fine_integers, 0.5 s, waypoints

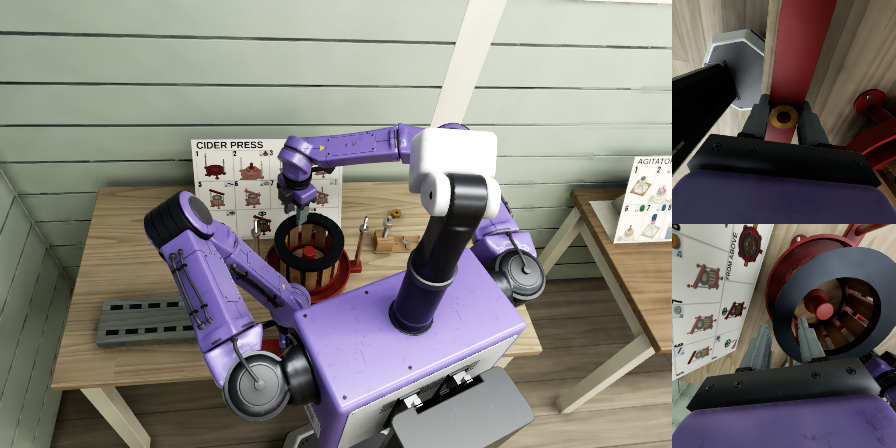R 541 -21 219, 1 0 -100, -96 -29 -1, 38. L 280 101 49, 0 0 -100, 95 -32 -1, 40. Base. Camera -198 320 1198, 53 -34 -78, -43 -90 9
54106,-2143,21894,-25227,18692,-108,3824,28011,10104,4909,-25489,-18298,51,3992,0,0,0

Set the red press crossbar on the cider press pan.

49906,-21292,21003,-28542,13101,12,3824,36766,3776,23498,-25509,-18298,9,2971,-3,-4,1
